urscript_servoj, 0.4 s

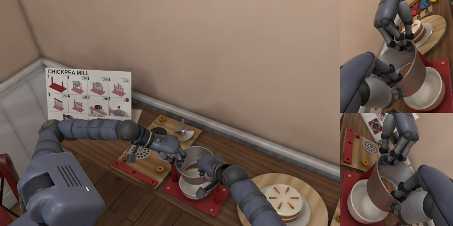R joints 97 41 -97 107 102 -33 -15, 520 -7 160, 15 25 -96, 26 93 28, 0, tips 15 38 124, 23 50 126, 6 50 124, -10 42 56, -22 42 51. L joints 73 58 -68 124 71 -50 14, 499 106 160, 22 -17 -96, -58 77 -27, 0, tips 15 -41 125, 24 -54 125, 6 -54 126, -10 -43 56, -22 -42 51. Torso joints 569. Camera -11 -473 1096, 49 56 -67, 70 -71 -9
servoj([1.6965, 0.7170, -1.6996, 1.8591, 1.7795, -0.5766, -0.2541]) # right
rq_move(255) # right
set_thumb([0.015, 0.038, 0.124]) # right
set_index([0.023, 0.050, 0.126]) # right
set_middle([0.006, 0.050, 0.124]) # right
set_ring([-0.010, 0.042, 0.056]) # right
set_little([-0.022, 0.042, 0.051]) # right
servoj([1.2713, 1.0061, -1.1830, 2.1590, 1.2364, -0.8781, 0.2527]) # left
rq_move(255) # left
set_thumb([0.015, -0.041, 0.125]) # left
set_index([0.024, -0.054, 0.125]) # left
set_middle([0.006, -0.054, 0.126]) # left
set_ring([-0.010, -0.043, 0.056]) # left
set_little([-0.022, -0.042, 0.051]) # left
set_torso([0.569])

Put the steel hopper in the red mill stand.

servoj([1.6951, 0.7250, -1.7034, 1.8763, 1.7677, -0.5750, -0.2434]) # right
set_thumb([0.019, 0.068, 0.109]) # right
set_index([0.019, 0.033, 0.118]) # right
set_middle([0.005, 0.039, 0.118]) # right
set_ring([-0.011, 0.043, 0.056]) # right
servoj([1.2633, 1.0113, -1.1831, 2.1766, 1.2200, -0.8772, 0.2682]) # left
set_thumb([0.019, -0.072, 0.109]) # left
set_index([0.021, -0.040, 0.119]) # left
set_middle([0.005, -0.039, 0.117]) # left
set_ring([-0.010, -0.043, 0.055]) # left
set_little([-0.021, -0.042, 0.051]) # left
